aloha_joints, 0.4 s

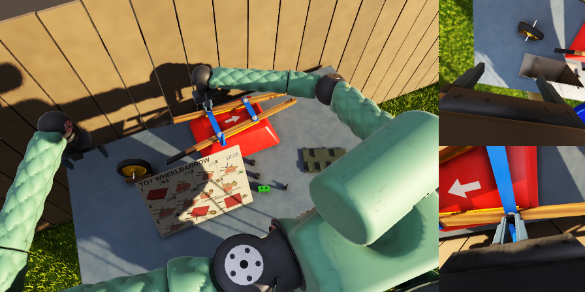R joints 66 11 -78 73 -114 89 58, 854 113 161, 0 0 -100, -3 100 0, 15. L joints 87 85 -84 111 90 -92 26, 628 602 403, 0 0 -100, 0 -100 0, 110. Torso joints 792. Base. Camera -5 283 1303, 49 -11 -87, -35 -93 -8
[1.513, 1.489, -1.475, 1.939, 1.573, -1.604, 0.449, 1.00, 1.157, 0.190, -1.360, 1.281, -1.998, 1.560, 1.014, 0.13, 0.792, 0.000, 0.000, 0.000]

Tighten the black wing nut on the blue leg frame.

[1.513, 1.489, -1.475, 1.939, 1.573, -1.604, 0.449, 1.00, 1.083, 0.168, -1.243, 1.281, -2.105, 1.630, 1.929, 0.00, 0.793, 0.000, 0.000, 0.000]
